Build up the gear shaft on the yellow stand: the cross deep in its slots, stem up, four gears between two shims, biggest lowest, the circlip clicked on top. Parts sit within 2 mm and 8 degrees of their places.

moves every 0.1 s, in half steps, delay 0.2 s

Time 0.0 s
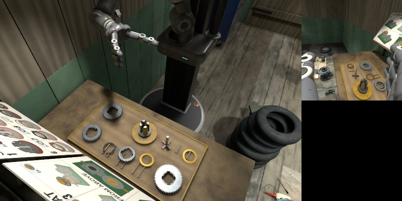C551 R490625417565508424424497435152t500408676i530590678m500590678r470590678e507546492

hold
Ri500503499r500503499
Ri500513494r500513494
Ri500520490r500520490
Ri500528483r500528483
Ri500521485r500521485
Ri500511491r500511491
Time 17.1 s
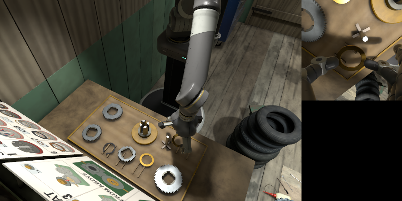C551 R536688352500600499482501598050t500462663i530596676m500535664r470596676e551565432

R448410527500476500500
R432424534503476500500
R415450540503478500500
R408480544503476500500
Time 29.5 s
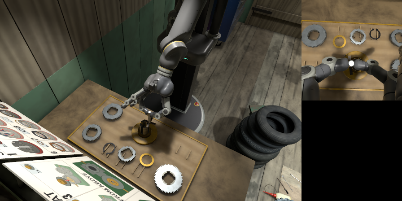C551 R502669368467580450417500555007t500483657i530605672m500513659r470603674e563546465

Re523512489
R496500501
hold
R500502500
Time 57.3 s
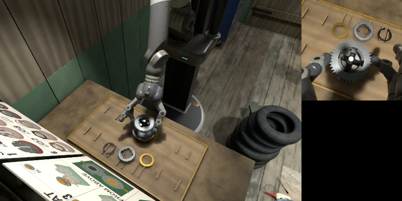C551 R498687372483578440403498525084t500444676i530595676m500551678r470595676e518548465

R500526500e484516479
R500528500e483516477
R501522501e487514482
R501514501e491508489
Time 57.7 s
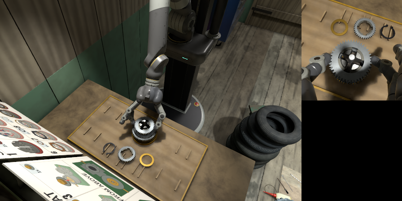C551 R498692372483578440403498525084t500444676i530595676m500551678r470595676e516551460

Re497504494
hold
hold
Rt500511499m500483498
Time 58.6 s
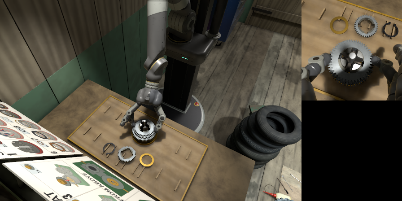C551 R498695372484578440403499525087t500443675i530595676m500553678r470595676e513553458

R477478469508512497500t500491501i500528482m500494500r500528482
R472490460510514496500t500496501i500523486m500493500r500523486
R470498453508514494500t500503501i500509494m500485499r500509494
R467498453508516494500t500500499i500510492m500512500r500510492
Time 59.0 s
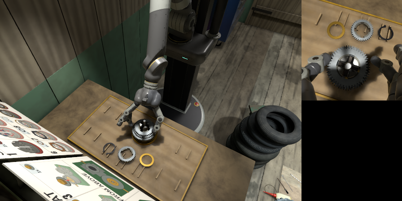C551 R496691369482580443404498529087t500442676i530596676m500553678r470596676e519551457

R466498452510518493500
R466502446513518493500
R463506443511518494500e544538436
R465510448508516494500i500501499
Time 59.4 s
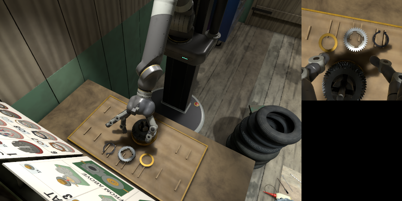C551 R488691357480586452409501541093t500438677i530622660m500555679r470622660e527555447

R466514458508514494500
R480510472506510497500
hold
Ri500502498
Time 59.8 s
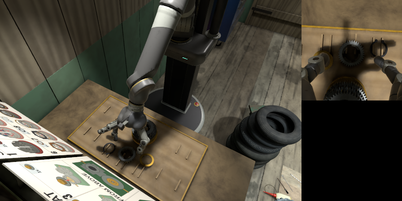C551 R481693347479590461414503552099t500438676i530624658m500560678r470624657e533564434

hold
R500502500t500503500i500502498m500498500
R500508500t500511500m500489500
R499512501t500512500i500502498m500488500
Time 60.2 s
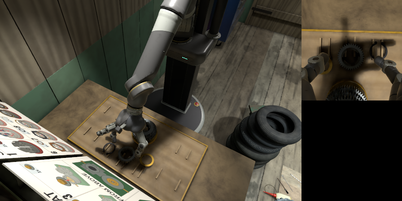C551 R479694345479591463416502554099t500438676i530623659m500560678r470624657e534565432

R497516500m500488499
R499516501t500505500m500495500
R499516501499500499500t500503500m500495496
R499516501t500504497
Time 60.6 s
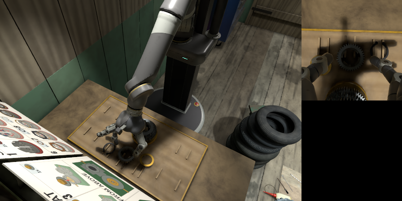C551 R479696345479590463416502554078t500448676i530622659m500549678r470624657e533566431

R499516501m500498499
R500514500t500505500i500502498m500493498r500499500
R500514500t500501499i500503497m500500499r500500499
R499516501t500504500i500502498m500495499r500499500
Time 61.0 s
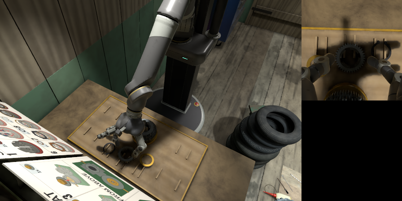C551 R479700345479590463416503554069t500452674i530622659m500544675r470624657e531568430

R499516501t500500497i500504496m500503500r500502499
R500514500t500500498
R501512499
R500512500i500503497
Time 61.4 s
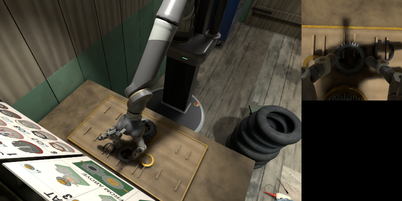C551 R479703345479590463416503554062t500455673i530621660m500540674r470624657e530569429

R500508500
Rt500499500
R499502501i500503497
hold
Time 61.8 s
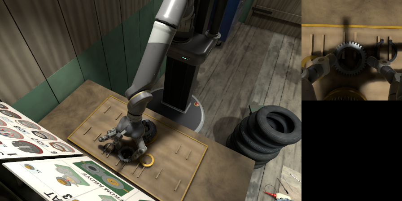C551 R479705345479590462416503554065t500454672i530621660m500543674r470625657e529570428

hold
R500502500i500503497
R499504499
Ri500503497
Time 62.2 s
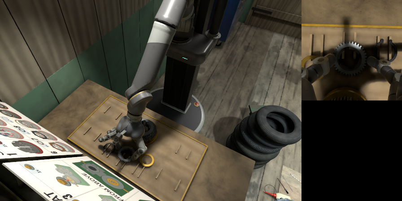C551 R479706345479590462416503554066t500454672i530619662m500543674r470625657e529570428

Ri500503497
Ri500503497
Rt500501500
Ri500505496
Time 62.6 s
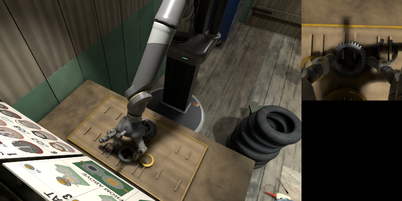C551 R479706345479590462416503554067t500453672i530617664m500543674r470625657e528571428

R500502500i500506495
R499504499i500505496
Ri500505496
Ri500505496
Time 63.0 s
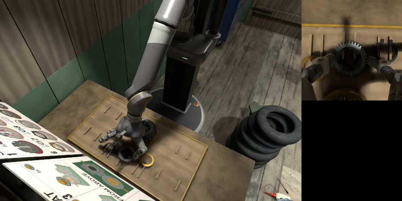C551 R479706345479590462416503554067t500453672i530619662m500543674r470625657e528571428

Ri500505496
hold
Rt500503497m500498496
Rt500506492m500495492
